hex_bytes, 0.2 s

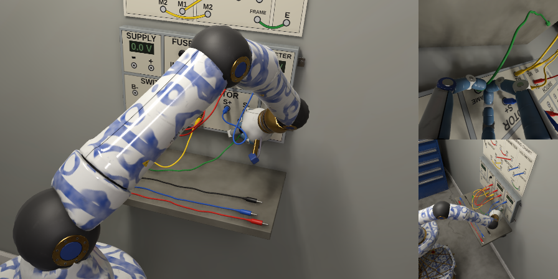R 106 496 981, -38 58 72, -70 -69 18, 1, tips 0 -12 132, 3 2 133, -8 5 131. Base. Camera 1456, 2 47 88, 100 -5 0

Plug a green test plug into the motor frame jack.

7FC7FD804800800800FFF800800800800800800800800800800800800
